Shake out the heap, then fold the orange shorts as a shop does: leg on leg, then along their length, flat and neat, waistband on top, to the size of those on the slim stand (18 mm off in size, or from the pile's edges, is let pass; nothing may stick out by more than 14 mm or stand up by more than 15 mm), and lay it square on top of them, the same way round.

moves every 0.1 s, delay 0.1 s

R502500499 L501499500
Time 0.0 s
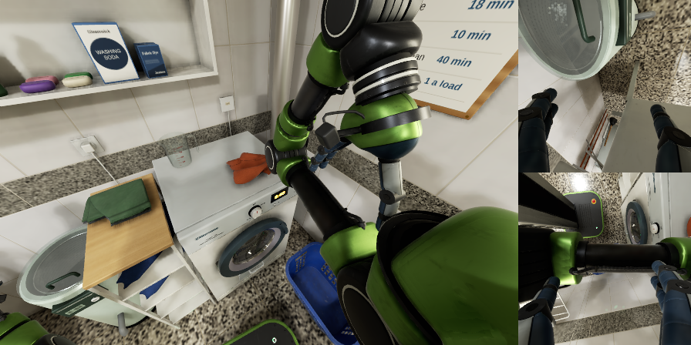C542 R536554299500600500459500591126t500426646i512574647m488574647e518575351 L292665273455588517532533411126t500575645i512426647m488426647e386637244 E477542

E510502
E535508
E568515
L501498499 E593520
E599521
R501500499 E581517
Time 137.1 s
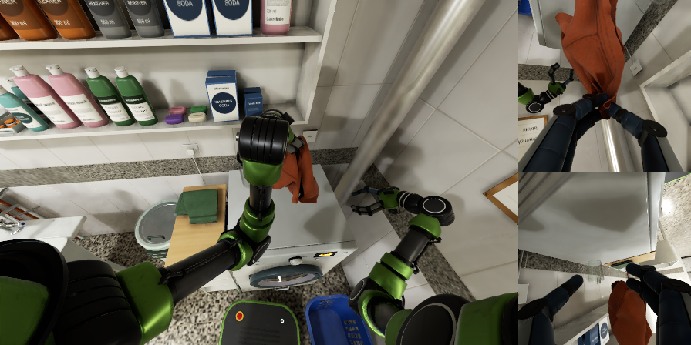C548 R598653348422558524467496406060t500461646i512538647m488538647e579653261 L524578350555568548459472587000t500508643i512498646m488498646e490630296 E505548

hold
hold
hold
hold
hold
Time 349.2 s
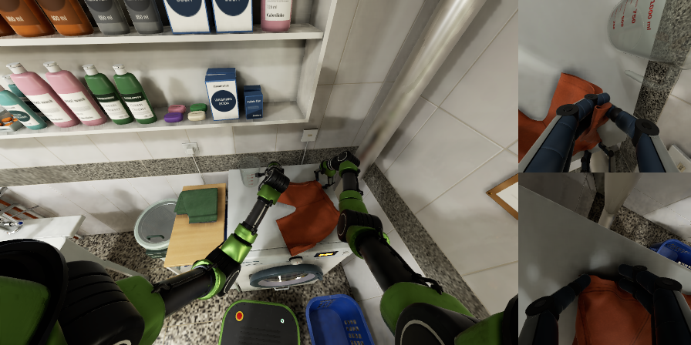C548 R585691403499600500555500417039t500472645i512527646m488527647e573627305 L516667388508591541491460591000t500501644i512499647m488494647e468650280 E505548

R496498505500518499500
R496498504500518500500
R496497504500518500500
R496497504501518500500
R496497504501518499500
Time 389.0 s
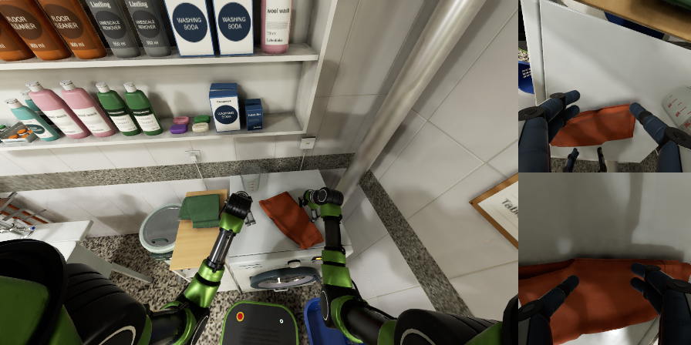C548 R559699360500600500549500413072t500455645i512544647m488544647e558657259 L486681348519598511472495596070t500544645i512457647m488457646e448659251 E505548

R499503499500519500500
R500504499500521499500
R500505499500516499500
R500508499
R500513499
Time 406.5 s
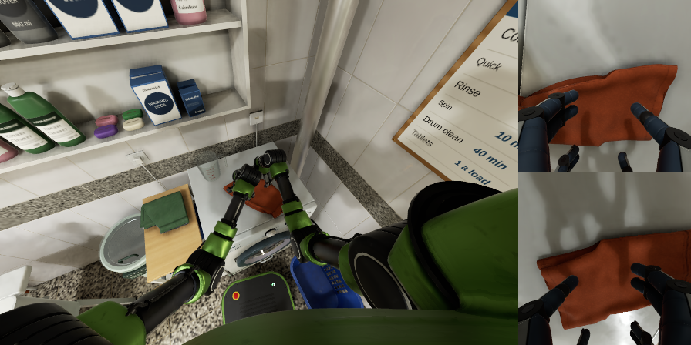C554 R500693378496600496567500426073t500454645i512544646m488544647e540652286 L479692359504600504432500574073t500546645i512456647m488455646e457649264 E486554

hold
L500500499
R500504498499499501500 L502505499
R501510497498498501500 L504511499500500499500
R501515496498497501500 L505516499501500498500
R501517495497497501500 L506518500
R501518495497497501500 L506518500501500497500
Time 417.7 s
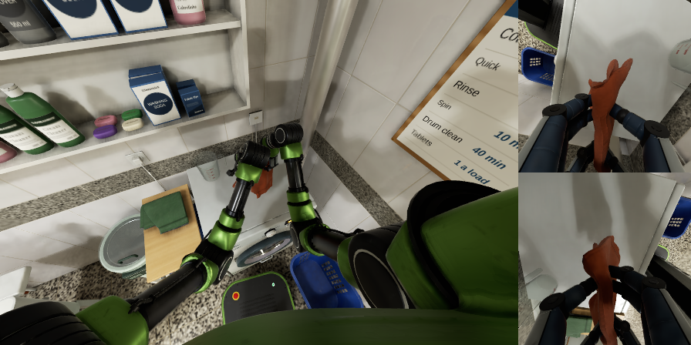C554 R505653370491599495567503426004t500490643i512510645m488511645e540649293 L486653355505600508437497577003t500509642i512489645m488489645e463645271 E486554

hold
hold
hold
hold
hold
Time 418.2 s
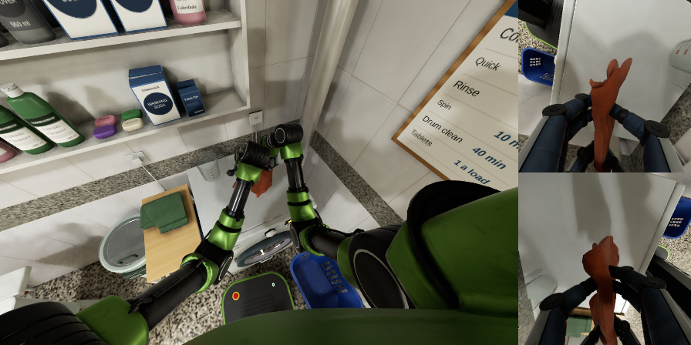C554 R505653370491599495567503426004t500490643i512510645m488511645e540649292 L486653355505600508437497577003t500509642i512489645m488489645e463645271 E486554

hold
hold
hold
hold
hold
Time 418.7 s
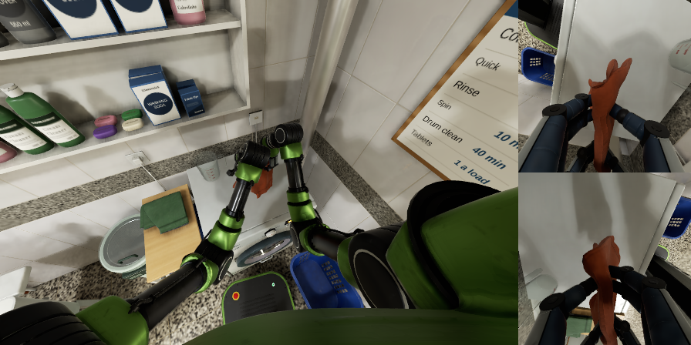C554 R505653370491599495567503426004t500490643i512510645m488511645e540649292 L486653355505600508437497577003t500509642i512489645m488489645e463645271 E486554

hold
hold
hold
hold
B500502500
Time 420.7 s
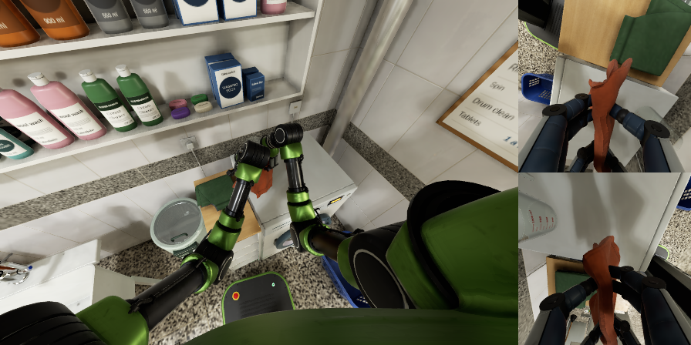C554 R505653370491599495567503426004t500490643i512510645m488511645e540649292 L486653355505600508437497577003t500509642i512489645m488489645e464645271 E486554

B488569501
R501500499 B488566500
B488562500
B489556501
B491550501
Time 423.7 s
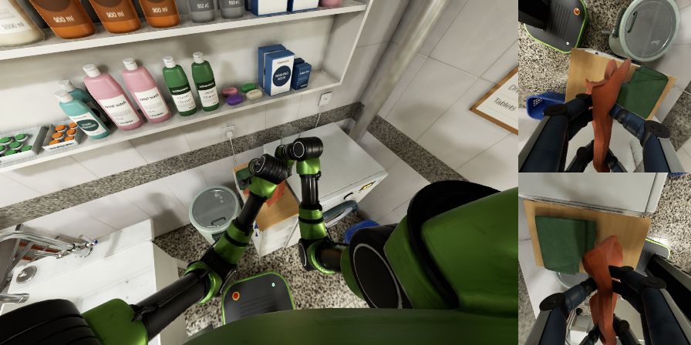C554 R521655357488599499560507420004t500490643i512510645m488510645e547655276 L501655343504599511444493583003t500510642i512490645m488489645e467647262 E486554

R530506464501505501500 L526507468501506501500
R529507464502505501500 L526507468502506501500t500486494
R529507464502505501500 L526507468502505501500
R526509466501505500500 L523509469501504501500
R521510469500504500500 L519510471500504500500t500485493i500512495
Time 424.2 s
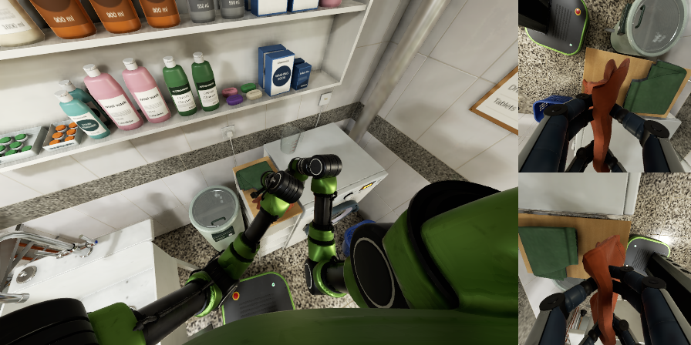C554 R533658344486599502554510417004t500490643i512510645m488510645e549657260 L512658332503599513450490586003t500510643i512490645m488489645e468650256 E486554

R517511471499503499500 L516512473m500514494
R515512472499503499500 L514512474499503499500
R515512472498502499500 L513512474498502499500
R515512472498502499500 L513512474498502499500
R515512472498502499500 L513512474498502499500
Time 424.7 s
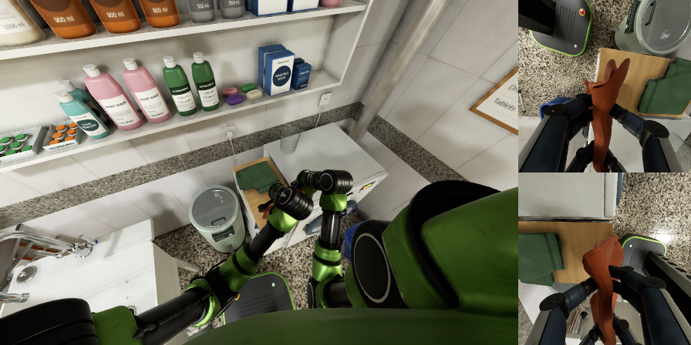C554 R539663335487599502551508415004t500490643i512510645m488510645e549657249 L517663323504599512453491588003t500509643i512490645m488489645e468651251 E486554

R514512473499502499500 L513512474498502499500
R511514478499502499500 L510515478498502499500
R508517484498501498500 L507518484498501499500
R505521489497501498500 L504521489497501498500
R503522492497501498500 L502522492
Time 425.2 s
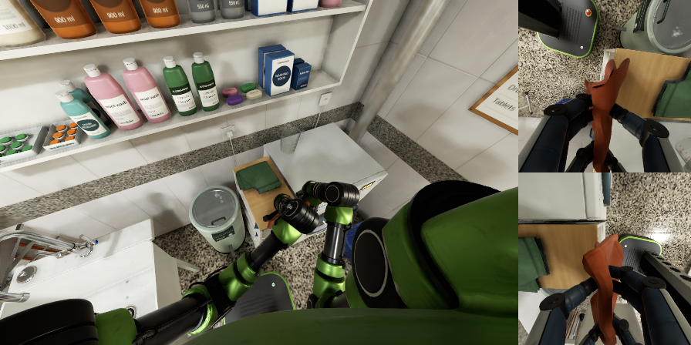C554 R544669326488599499550505413004t500490643i512510645m488510645e546655237 L522669315505599509455494589003t500509643i512490645m488489645e466653247 E486554

R502523493497501498500 L501523493497500498500
R502522493497500498500 L500523494497500498500
R501523494 L500523495
R501523495498500499500 L499524496497500499500
R500524497498500499500 L499525498498500499500
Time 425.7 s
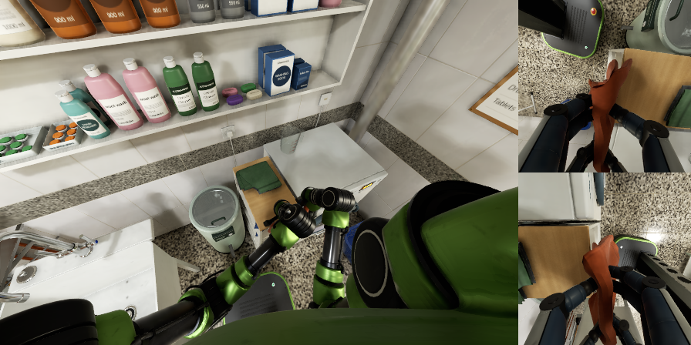C554 R545678324490599495549501413004t500490643i512510645m488511645e545654232 L523678313507600505455499590003t500509643i512490645m488489645e463654245 E486554

R500524499 L499525499498500499500
R500525499498500498500 L499525499498500499500
R500524499 L499524499498500499500
R499519499 L499519499
R499511499
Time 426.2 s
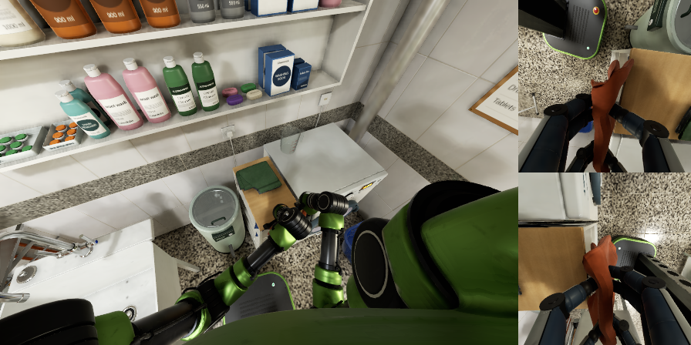C554 R545688324492599493549498413004t500490643i512510645m488511645e545654230 L523688313508600502456502590003t500509643i512490645m488489645e461654243 E486554

L498505499
hold
hold
hold
hold
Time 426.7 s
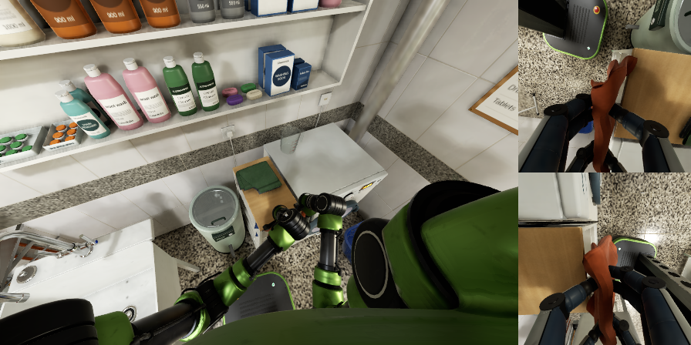C554 R545689324492599493549498413004t500490643i512510645m488511645e545654230 L523689313509600502456502590003t500509643i512490645m488489645e461654243 E486554

hold
hold
hold
R500498498498498499500 L500498496498498499500
R501496497497496498500 L502497494497495498500
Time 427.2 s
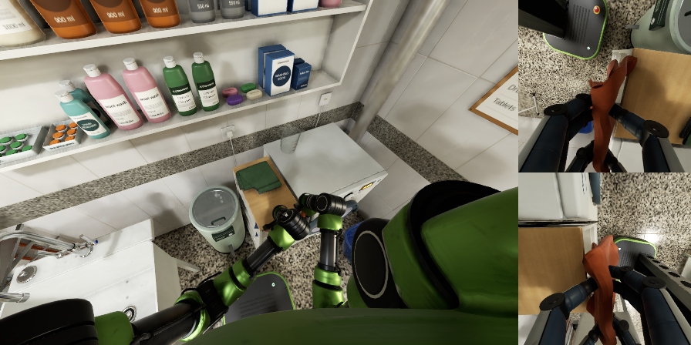C554 R545689324492599493550497413004t500490643i512510645m488511645e545654230 L523689313509600502455502589003t500509643i512490645m488489645e461654243 E486554

R501495497495494497500 L503496492495493497500
R501495497495493497500 L503495491495493497500
R501495497494492496500 L503495490494493497500
R501496497495492496500 L503496491494493497500
R501499497495494497500 L503499492495493497500
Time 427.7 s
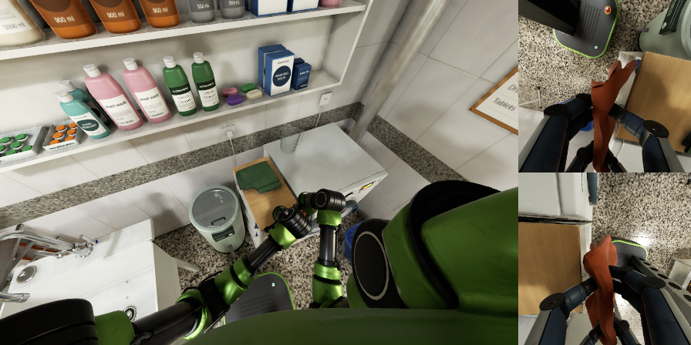C554 R545688323497599486557490418004t500490643i512510645m488511645e546655234 L525688310513599496448510585003t500509643i512490645m488489645e462654244 E486554

R500503498496495497500 L502504494496495497500
R499506499497496498500t500515493 L501507495497496498500
R499507499497496498500 L500508496497497498500
hold
R500503499 L499503498499498499500
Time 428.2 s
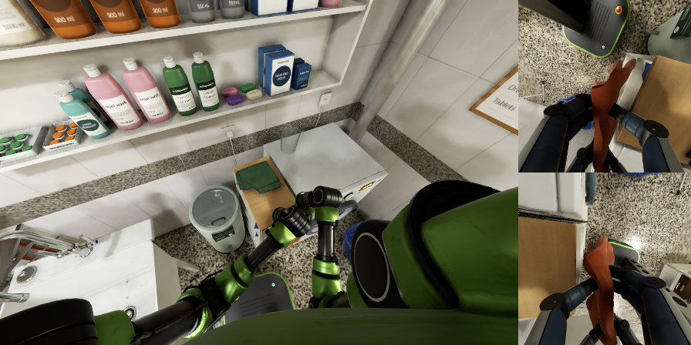C554 R546690323501598481561484423004t500490643i512510645m488511645e547655237 L526690308516598492443516581002t500509643i512490645m488489645e462654245 E486554

hold
hold
hold
hold
hold
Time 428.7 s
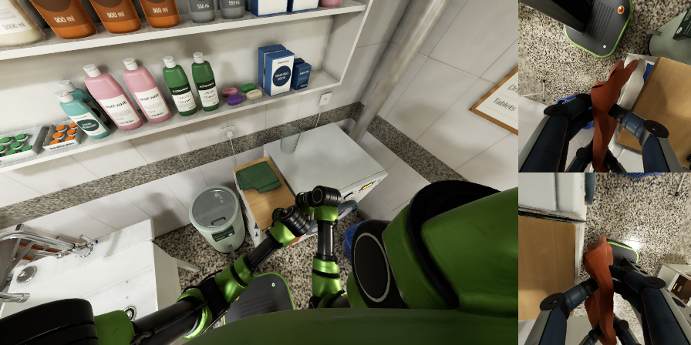C554 R546690323502598481562484423004t500490643i512510645m488511645e547656237 L526690308516598492443516580002t500509643i512490645m488489646e462654245 E486554

hold
hold
R498501501500502500500 L497501502500502500500
R497504504500503500500 L495504506500503500500
R496506507501504499500 L493506509500504500500
R495506508501504499500 L493507511500504500500
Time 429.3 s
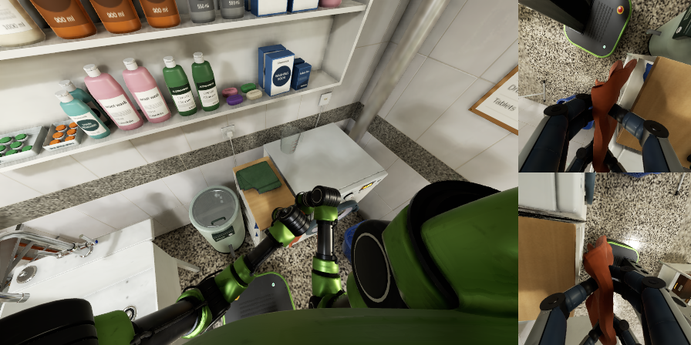C554 R545691323501598480560484422004t500490643i512510645m488511645e548656238 L525691310516598492444516581002t500509643i512490645m488489646e462654245 E486554

R495506508501504500500 L493506511500504500500
R495506509500504500500 L492506512500504500500
R494505511500505500500i500488495 L491504514500505499500
R493503513499505499500 L490503516500505499500
R492501515499505499500 L489501518499505499500
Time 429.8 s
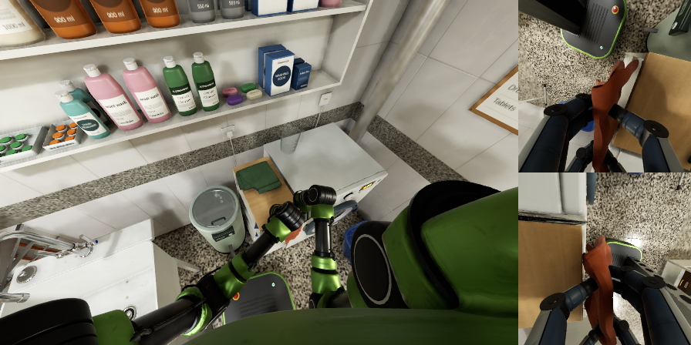C554 R543694327500598480556483419003t500490643i512510645m488511645e548656240 L522694314516598490449517584002t500509643i512490645m488489646e461654247 E486554

R491500516498504499500 L489501519499504499500
R491500517499504499500 L489500520498504499500
R491500517498504499500 L489500520498504499500
R491499518 L489499520
R490498519498503498500 L488498521499502499500
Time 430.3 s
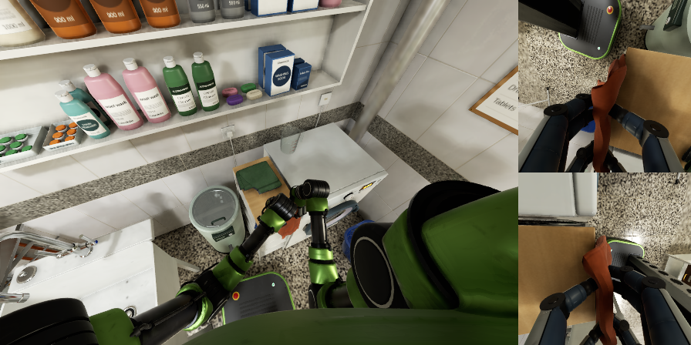C554 R540694333501598478551481416003t500490643i512510645m488511645e549657248 L519694322517598487454519587002t500509642i512490645m488489646e462653250 E486554

R489497520 L487498521499502499500
R488497520498501498500 L487497522498502499500
R488497521 L487497522498501499500
R488497521498501499500 L487497522498501499500
R488496521498501499500 L487497522498501499500
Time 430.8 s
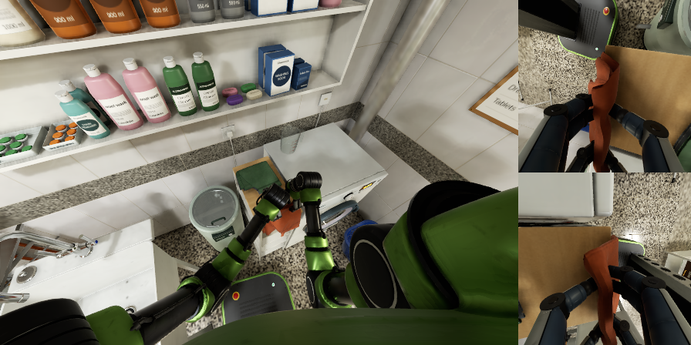C554 R536694340502597476549478416003t500490643i512510645m488511645e549658256 L515694329517597484456522587002t500509643i512490645m488489646e462652254 E486554

R488497521498501499500 L487497522498501499500
R488496521 L487496521
R488496521499500499500 L487496521499500499500
R488496521499500499500 L487496521499500499500
R489496520499500499500 L487496521499500499500
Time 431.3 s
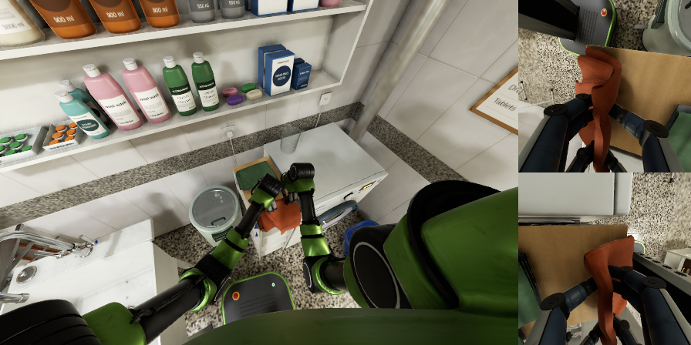C554 R531693350503596473548475416003t500490643i512510645m488511645e548657268 L510693339519596481457525587002t500509642i512490645m488489646e463649261 E486554

R488495521499500499500 L487496521499500499500
R489495521499500499500 L487495521499500499500
R488495521499500499500 L488496520499500499500
R489496520 L488496519499500499500
R491497514m500486494 L491497514
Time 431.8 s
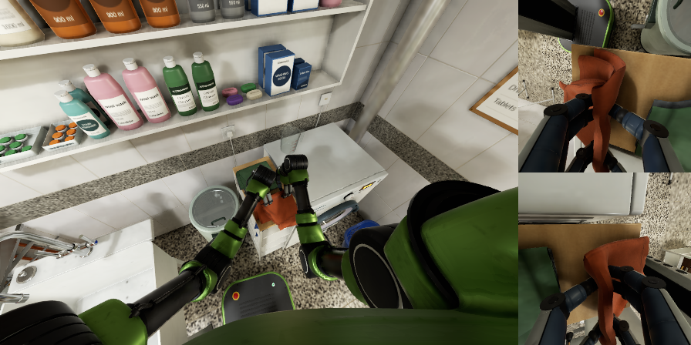C554 R527691358504596471548472416003t500490643i512510645m488511645e546655277 L505692347520596480457527586002t500509642i512490645m488489646e463646267 E486554

hold
R498498502500501500500
hold
hold
R500499499
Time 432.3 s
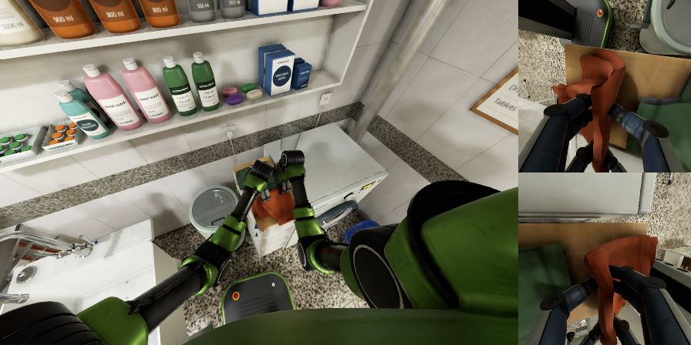C554 R525691361504595471547472416003t500490643i512510645m488511645e545654279 L504691350520596479457528586002t500509642i512490645m488489646e463646269 E486554

hold
hold
R496498506 L496498505
R493498512500500499500 L492497512
R490497518 L489497518499500500500
R489497521499500499500 L488497520
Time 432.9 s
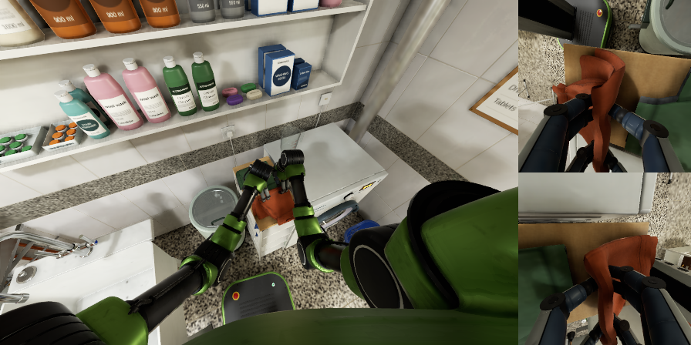C554 R524691363504595470547472416003t500490643i512510645m488511645e544654283 L502691352520596479458528586002t500509642i512490645m488489646e462644271 E486554

R489497521 L488497521499500499500
R489496521 L488497520
R489496520 L488496520
R489496520500500500500 L488496520
R488497521 L488497520
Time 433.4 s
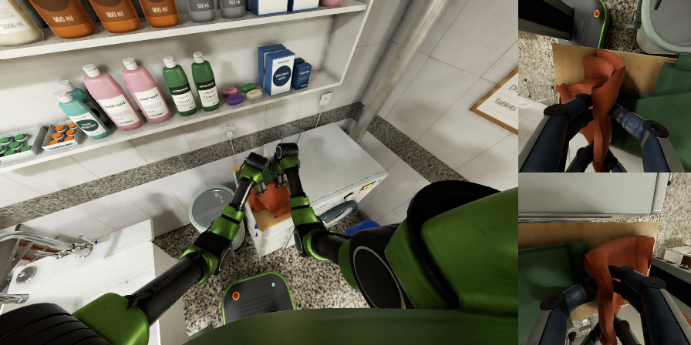C554 R520690371505595469547470417003t500490643i512510645m488511645e542650291 L498690360521595478458529586002t500509642i512490645m488489646e462641277 E486554

R488499521 L487499521
R488500521 L488500521
R489500521 L488500521
R489500520 L488500521
R489500520 L488500520
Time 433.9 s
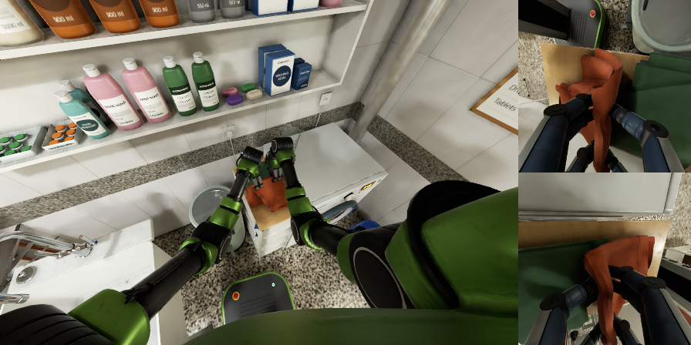C554 R516690379505595469547470417003t500490643i512510645m488511645e539646299 L494690368521595478458529586002t500509642i512490645m488489646e462636284 E486554

R489500520 L488500520500500500500
R489500520 L487501520
R490501519 L488501519
R491502517 L490502516
R492502515 L491501514
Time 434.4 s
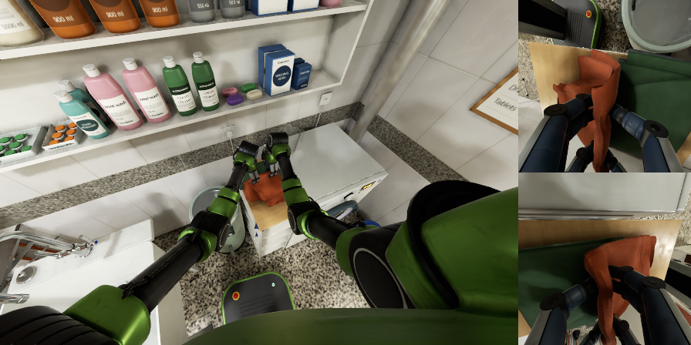C554 R512690386505595469547470417003t500490643i512510645m488511645e537642305 L490691375521595477458530586002t500509642i512490645m488489646e461632290 E486554

R492501514 L492502513
R493501513 L492501513
R493501513 L492502512
R495501509 L494501509
hold
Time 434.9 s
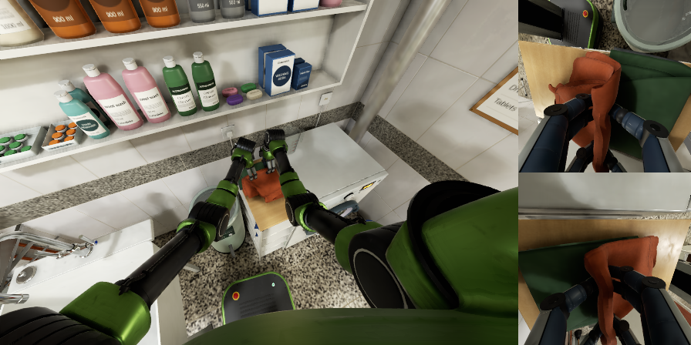C554 R509692393505595469547470417003t500490643i512510645m488511645e535638311 L487692382521595477458530586002t500509642i512490645m488489646e461625296 E486554

hold
hold
hold
hold
hold
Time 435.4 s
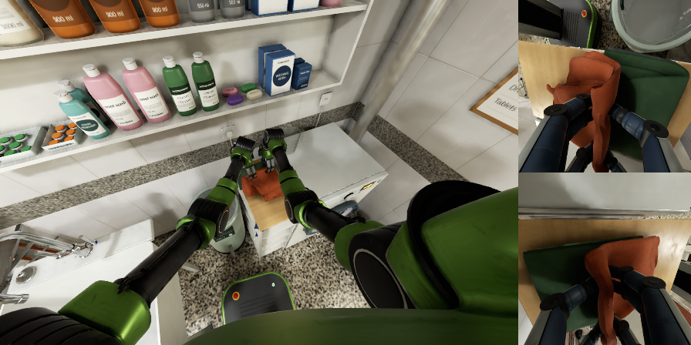C554 R509692394505595469547470417003t500490643i512510645m488511645e535637312 L487692383521595478458529586002t500509642i512490645m488489646e461625296 E486554

hold
L499498499
R500498499e499502503 Le500503502
Re499508504 Le500509502
Re499513504 L499498498e500515501
Re499517505 Le500520501
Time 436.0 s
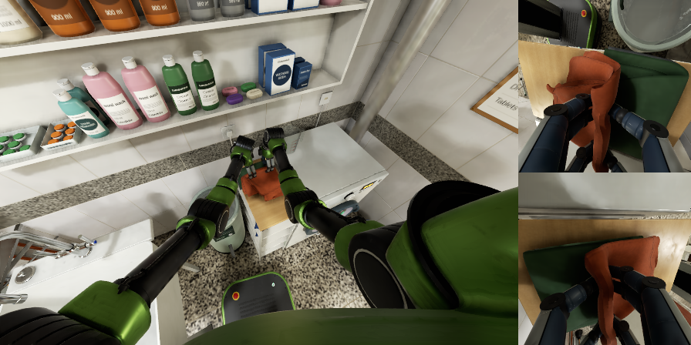C554 R509690394505595469547470417003t500490643i512510645m488511645e535637312 L487690383521595478458529586002t500509642i512490645m488489646e461625296 E486554

Re498520505 Le500522502
Re498522506 Le500524502
Re498522506 Le500524503
Re498520507 Le500522503
Re498518507 L499499499e500519504
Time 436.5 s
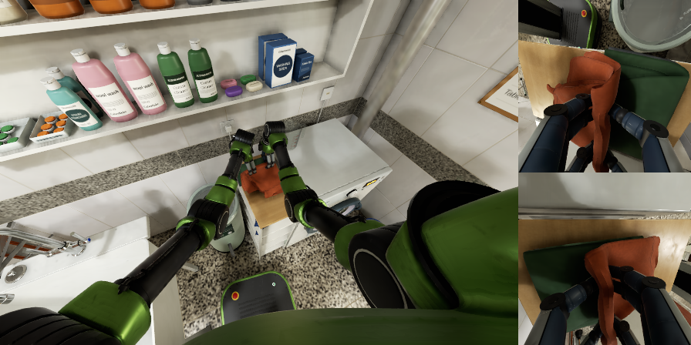C554 R509680394505595469547471417003t500490643i512510645m488511645e535636313 L487680383521595478458529586002t500509642i512490645m488489646e461625296 E486554

R499499499e498514506 Le500515504
Re498510506 Le500511504
hold
hold
R500499499
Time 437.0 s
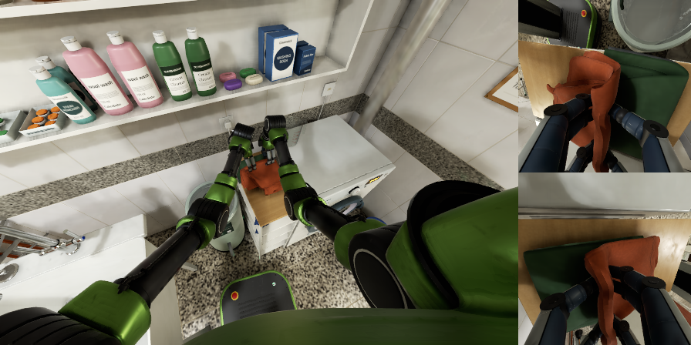C554 R508675394505595469547470417003t500490643i512510645m488511645e534635314 L487675383521595478458529586002t500509642i512490645m488489646e461625296 E486554

hold
L499500498
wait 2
R498500502499500499500 L497500502499499500500
R496501506 L495500505
R494501509498500498500 L493501509498499499500
R494501511 L492501510
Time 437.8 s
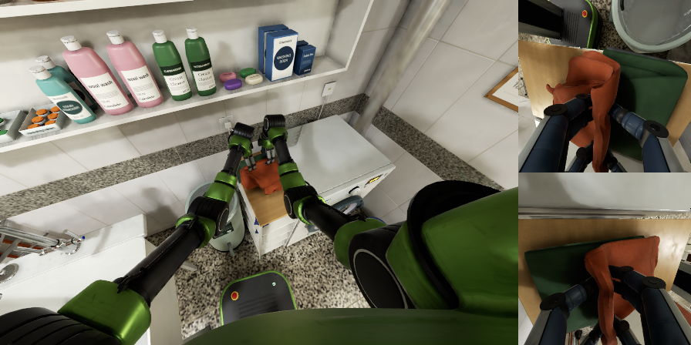C554 R508675395506595468547469417003t500490643i512510645m488511645e534634316 L486675384521595477457531585002t500509642i512490645m488489646e460623298 E486554

R494501511498499498500 L492501511498500499500
R494501511 L492501511498500499500
R494501510499500499500 L493501510498500499500
R495501509499500499500 L494501508498500499500
R496501507498500499500 L495501507498500499500
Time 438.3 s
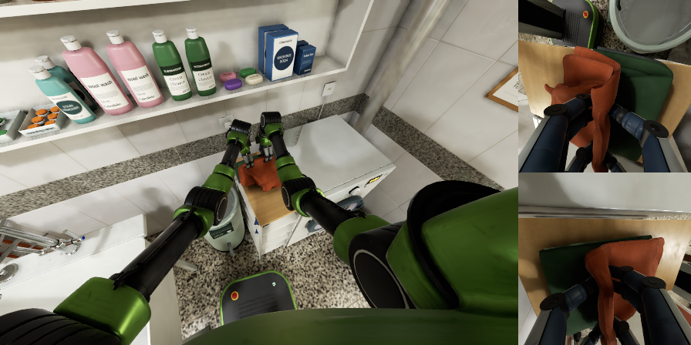C554 R505676400508594466546466418003t500490643i512510645m488511645e532629321 L483676389523594474458534584002t500509642i512490645m488489646e460616303 E486554

R496501507498500499500 L495501507
R496501507498500499500 L495501506499500499500
R496501507498500499500 L495501506499500499500
R496501506 L495501506498500499500
R496501506499500499500 L495501506498500499500
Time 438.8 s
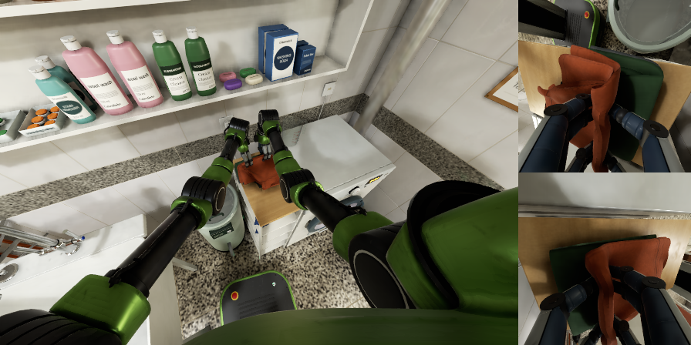C554 R504677403509592463546463419003t500490643i512510645m488511645e530623325 L482677392524593471458536583002t500509642i512490645m488489646e459609308 E486554

R497501504499500499500
hold
hold
hold
hold
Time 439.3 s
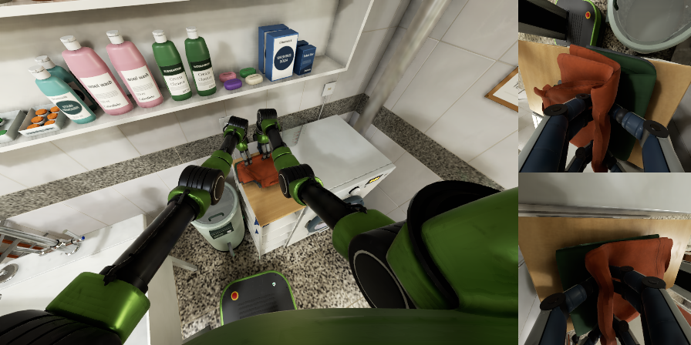C554 R503677404510592462546462420003t500490643i512510645m488511645e529621327 L481678393524592470458538583002t500509642i512490645m488489646e459603311 E486554

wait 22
R499499501 L497499499
R498499503501500500500 L496499501501500500500
R497500505 L495499503502500500500
R497500506501499501500 L495499504503500500500
R497500506501499501500 L495500504e499472510
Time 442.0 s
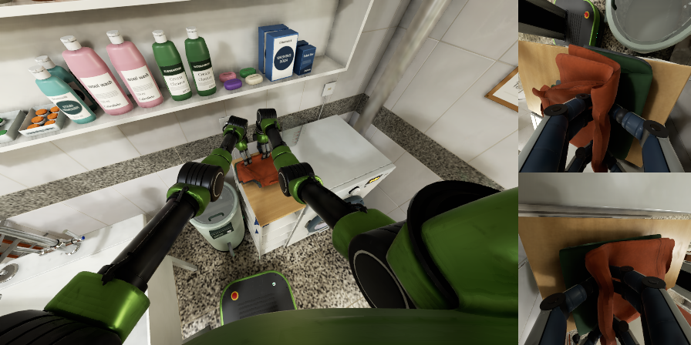C554 R503678405510592462546462420003t500490643i512510645m488511645e529619328 L480678395524593471458537583002t500509642i512490645m488489646e459600312 E486554

R497500506 L496500503503500500500e500461515
Le500462513
L497498498
hold
hold
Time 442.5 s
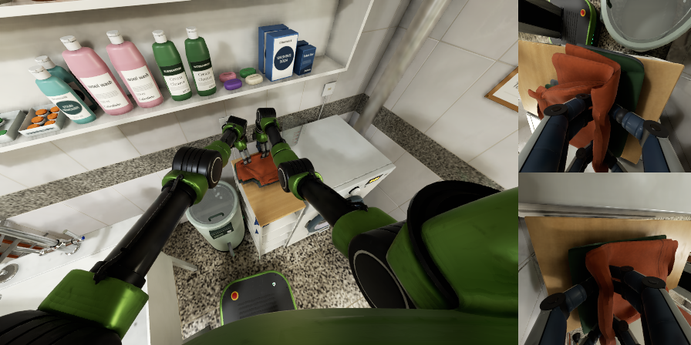C554 R502678407509592463547463420003t500490643i512510645m488511645e528617330 L480678396524593473458535584002t500509642i512490645m488489646e459588316 E486554

hold
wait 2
R500499499501499500500i500489495m500487494 Lm500514494
Rt500505497i500497498m500495497 L499498497t500495497i500504497m500505497
Rt500487502i500513501m500512501 Lt500514502i500487501m500488501
R499498499501500501500t500474503i500524502m500524502 Lt500526503i500476501m500477501e499521494
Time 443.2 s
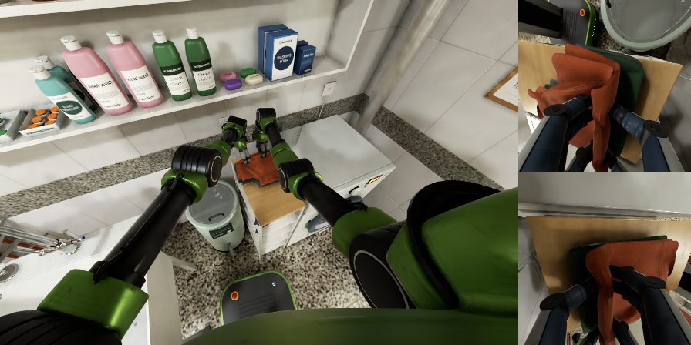C554 R502678407509593463547463420007t500488643i512513645m488512645e528617330 L480678397524593473458535584007t500511643i512488645m488487645e459589316 E486554

Rt500473502i500525501m500526501 L499498497500500501500t500528503i500475502m500475501
R499498498502501501500t500482501i500517500m500517500 L499498497501500501500m500483500e499516495
R499498499t500493500i500507500m500507500 L499497497t500508500i500493500m500493500e499515494
R499498499503500501500t500497500 L498498497502500501500e499520493
R499498501503500501500 L498497498503500501500e499523493
